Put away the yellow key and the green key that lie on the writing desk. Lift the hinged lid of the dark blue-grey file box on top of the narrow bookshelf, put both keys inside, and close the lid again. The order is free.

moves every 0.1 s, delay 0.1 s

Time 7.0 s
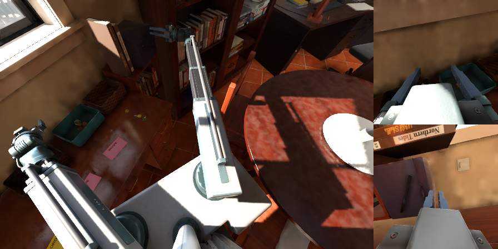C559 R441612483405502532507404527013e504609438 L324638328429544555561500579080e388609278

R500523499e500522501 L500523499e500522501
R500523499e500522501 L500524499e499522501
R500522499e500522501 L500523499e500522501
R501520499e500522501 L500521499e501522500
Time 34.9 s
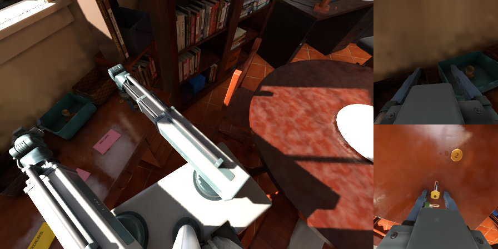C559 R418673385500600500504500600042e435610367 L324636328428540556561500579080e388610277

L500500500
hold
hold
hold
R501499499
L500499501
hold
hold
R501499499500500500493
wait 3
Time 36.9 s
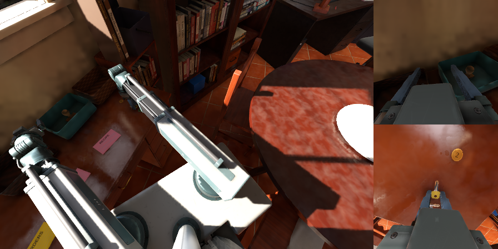C559 R418673385500600500504500600023e436610367 L324636328428541556561500579080e388610277

R500499500500500500493
R500499500500500500504
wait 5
L501498499
R500495500e500496500 L501495499e500496500
R500489500e500490500 L501489500e500490500
R501481500e500483500 L501481500e500483500
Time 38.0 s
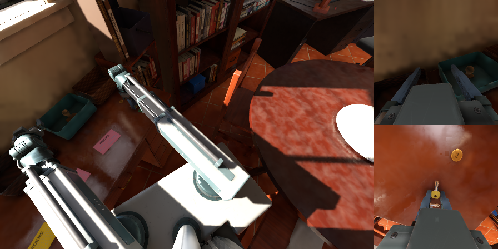C559 R418673384500600500504500600022e436611367 L324636328428541556561500579080e389611277

R501475500e500479500 L501475499e500479500
R501470500e500477500 L501470499e501477499
R501469499e500478500 L501470499e501478499
R501469499e500478500 L501471500e501478500
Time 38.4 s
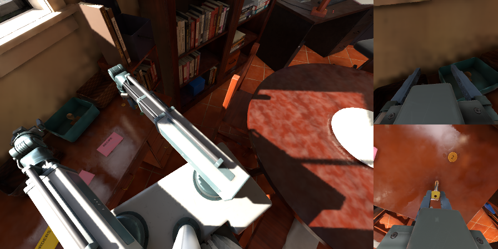C559 R418673385500600500504500600022e436611367 L324635328427539556561500579080e389611277

R500470499e500478500 L500474500e500478500
R500469500e500478500 L500473499e500478500
R501469500e500478500 L501473499e500478499
R501469499e500478500 L501473499e501478500
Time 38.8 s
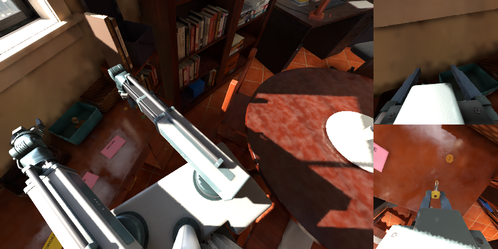C559 R418673384500600500504500600022e436610367 L324635328427539557561500579080e389610277

R501470499e500478500 L501474499e500478500
R501470499e500478500 L501474499e500478500
R501470500e500478500 L501474499e500478500
R501473500e500478500 L501477500e499478501
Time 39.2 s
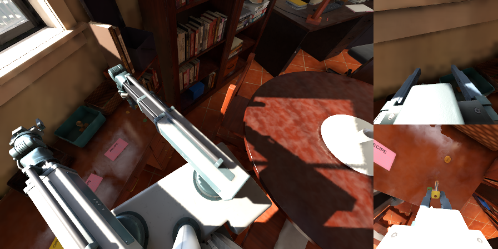C559 R418673384500600500504500600022e436611367 L324635328427539557561500579080e389611277

R501479499e500481500 L501483500e499481501
R501489499e500490500 L501491499e499490501
L501497499
hold
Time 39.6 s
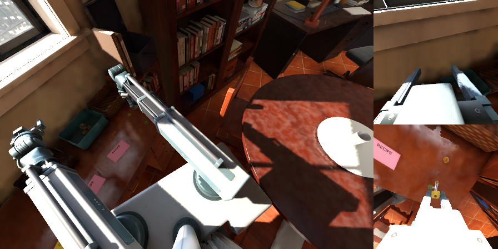C559 R418673384500600500504500600022e436610367 L324636328428541556561500579080e388610277

hold
hold
R501498515506502504500
R502496532512504508500
R504493547517506512500
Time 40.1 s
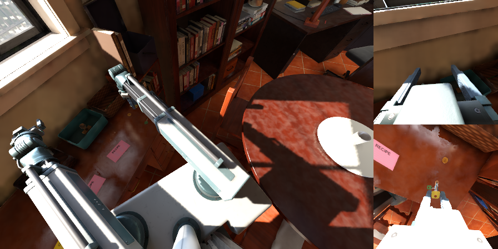C559 R418673387498600503505497600022e437610367 L324636328428541556561500579080e389610277

R505487556520508514500
R507482559522508514500
R509476559523507514500
R510472556522507514500
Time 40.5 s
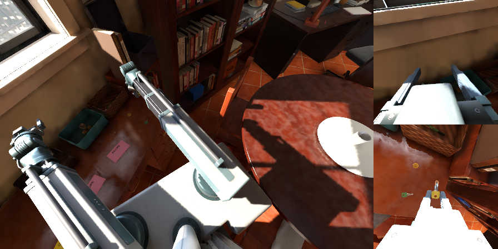C559 R419669410481593530518473595022e447610371 L324636328428541556561500579080e389610277

R511468554521507514500
R512465551521507513500
R513461550521506513500
R513459549521506513500
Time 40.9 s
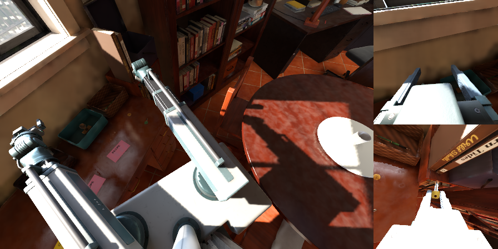C559 R424657433469574559535451580022e458610375 L324636328428541556561500579080e388610277

R513457547520505513500
R511457547519505513500
R508457547518505513500
R502460549516504512500
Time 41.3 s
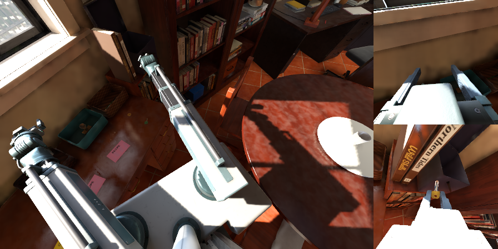C559 R428640454462548579551439561022e465610383 L324636328428541556561500579080e388610277

R497463551514503512500
R489469553510502511500
R481477553507501510500
R475486554503501508500
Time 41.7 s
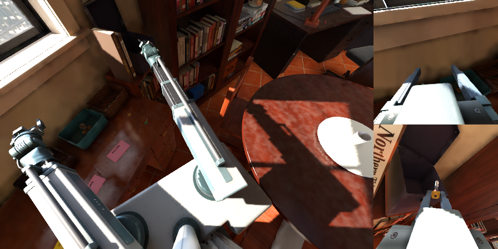C559 R427626477460524588564439546022e463610399 L324636328428541556561500579080e388610277

R472496550499501506500
R475504540496500503500
R481508528495500500500
R490505513
